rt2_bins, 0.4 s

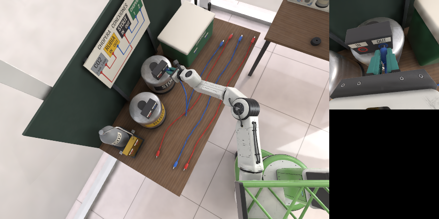R 685 -707 255, 62 -52 -59, -65 -76 -1, 17. Base. Camera 534 -130 1436, 15 -26 -95, -99 2 -16

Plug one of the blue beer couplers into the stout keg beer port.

0 137 120 128 128 128 128 255 128 128 128
